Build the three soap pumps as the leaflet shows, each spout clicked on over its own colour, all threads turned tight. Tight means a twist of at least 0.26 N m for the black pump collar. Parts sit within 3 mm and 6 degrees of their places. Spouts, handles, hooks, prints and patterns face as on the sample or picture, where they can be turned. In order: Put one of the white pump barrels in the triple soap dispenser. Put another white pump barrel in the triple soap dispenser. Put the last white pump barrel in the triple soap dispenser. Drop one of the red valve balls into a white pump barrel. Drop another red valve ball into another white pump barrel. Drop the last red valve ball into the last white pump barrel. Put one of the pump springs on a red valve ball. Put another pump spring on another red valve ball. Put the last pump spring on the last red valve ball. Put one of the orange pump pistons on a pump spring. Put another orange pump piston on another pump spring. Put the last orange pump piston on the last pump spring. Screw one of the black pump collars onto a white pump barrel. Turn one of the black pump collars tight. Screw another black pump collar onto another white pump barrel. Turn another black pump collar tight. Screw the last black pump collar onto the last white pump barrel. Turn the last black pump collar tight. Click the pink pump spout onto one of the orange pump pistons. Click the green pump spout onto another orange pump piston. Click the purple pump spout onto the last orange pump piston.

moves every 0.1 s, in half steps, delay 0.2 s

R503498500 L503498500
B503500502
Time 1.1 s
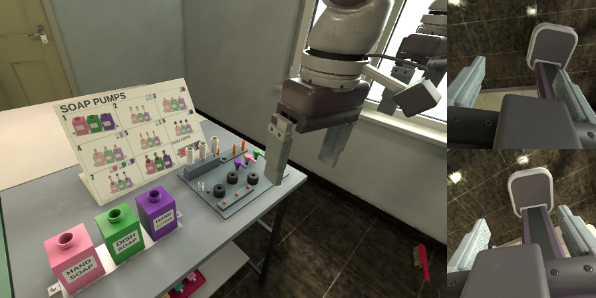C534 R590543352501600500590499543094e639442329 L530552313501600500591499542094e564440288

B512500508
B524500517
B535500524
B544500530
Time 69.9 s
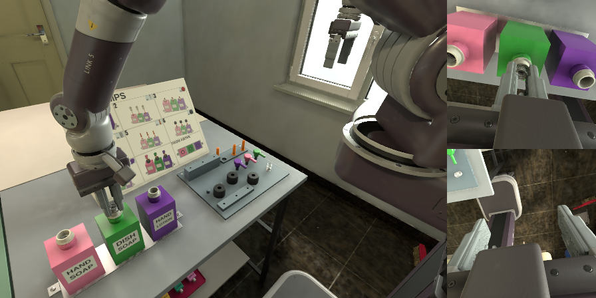C534 R594543441501600500573500568094e616437396 L444598331500600500574500567017e487486323

hold
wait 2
L510480506
L525462517500500500507
L553466539
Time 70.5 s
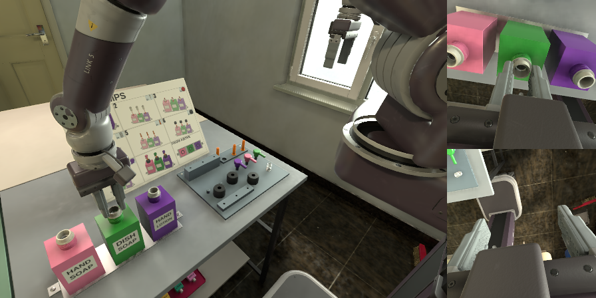C534 R594543441501600500573500568094e616437396 L445597332500600500575500567023e488485323

L580482560
L595496574
L600506578501500499500
L600512578
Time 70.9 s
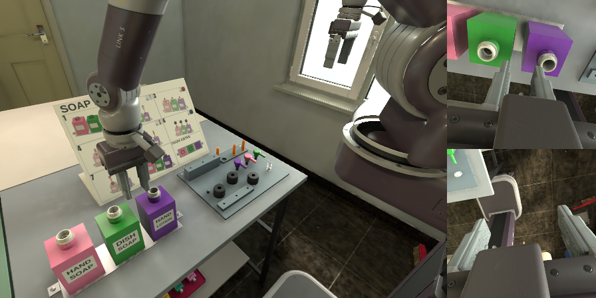C534 R594543441501600500573500568094e616437396 L460592343499600499574501567030e496476331

L601516576
L601520576
L601522576
L601524576
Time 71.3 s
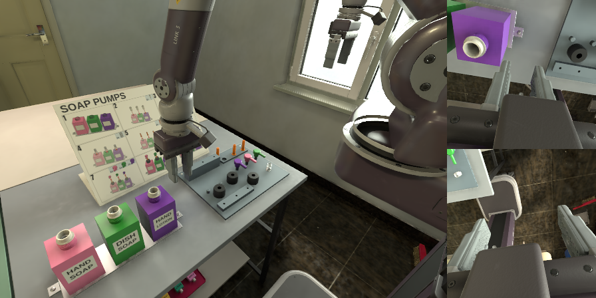C534 R594543442501600500573499568094e616437396 L482596360500600499574501567030e505475345

L601526576
L598526576
L599528575
L599530575
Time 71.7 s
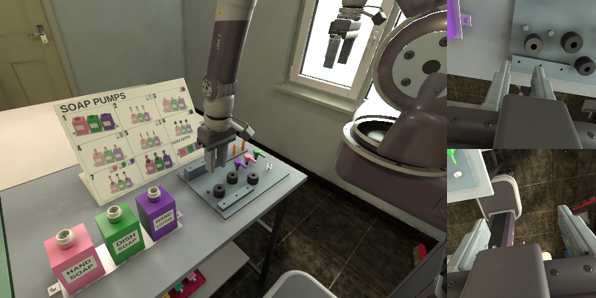C534 R594543442501600500573500568094e616437396 L503602377499600499574501567030e518478359

L599532575
L598532576504500498500
L597534575
L596536572
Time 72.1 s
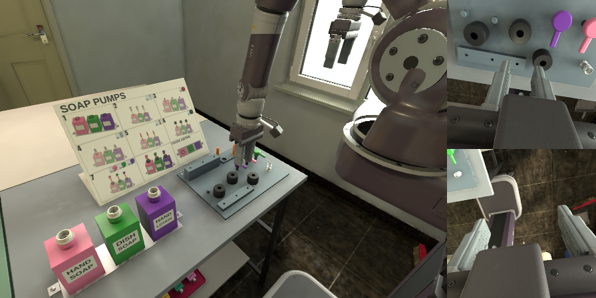C534 R594543442501600500573500568094e616437396 L525609393499600499574501567030e533485372

L592536568
L573532554
L550528537
L527516518
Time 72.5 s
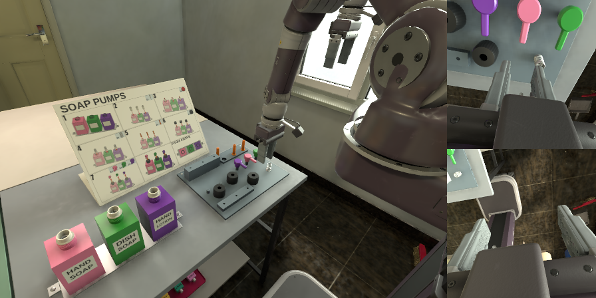C534 R594543442501600500573500568094e616437396 L544617407499600499574501567030e547495380

L507504507
hold
hold
hold
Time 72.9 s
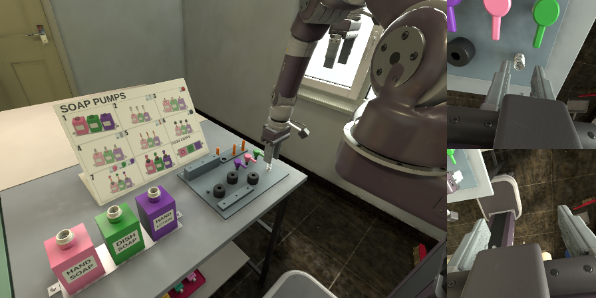C534 R594543442501600500573500568094e616437396 L547619410500600500574500567030e550497382

hold
L500514494
L499528492
L500528494
L500520497
